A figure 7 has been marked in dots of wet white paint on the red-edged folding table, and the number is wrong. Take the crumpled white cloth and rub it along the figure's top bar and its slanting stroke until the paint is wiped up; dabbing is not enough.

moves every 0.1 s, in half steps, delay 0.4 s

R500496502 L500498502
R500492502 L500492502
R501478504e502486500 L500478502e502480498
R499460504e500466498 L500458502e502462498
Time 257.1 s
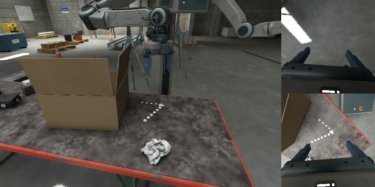C527 R516552409500600500584500554110e438495454 L708552420500600500584500554110e661517495

R499440504e499444496 L501440504e502448498
R499434504e499438494 L501434504e502442498
R499438504e502444498 L501440504e502442498
R500442502e504452501 L501444504e502442498
R500454502e508468511 L500454502e500444500
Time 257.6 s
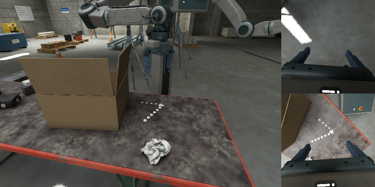C527 R516549409500600501584500554110e437492453 L708549419500600500584499554110e661515494

R500468502e510484510 Le500460500
hold
hold
hold
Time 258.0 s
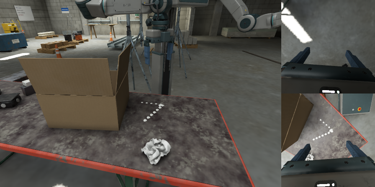C527 R516539409500600500584500554110e437482453 L708539420501600500584500554110e661505494

hold
R505504493494508501500
R511512482490516502500
R517522467484528503500 L501496504
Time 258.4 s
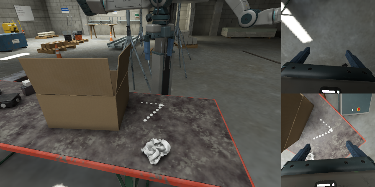C527 R516536409500600501584500554110e438479454 L708536420500600500584500554110e661501495

R523528456480536501500
R524534449476540502500
R524536447476542504500
R521536446474542504500
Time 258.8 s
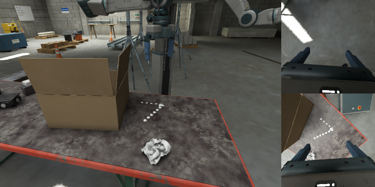C527 R517537408499600498586501551110e439483455 L708536420500600500584499554110e661501494

R519536446474544504500
R515534445474544504500
R513534445474544504500
R511534445474542504500
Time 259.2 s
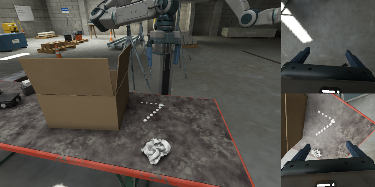C527 R520543400497599487595507531110e450500461 L708536420500600500584499554110e661501494

R509534446474542502500
R507534446474542502500
R505536444474544504500
R501540437474544504500
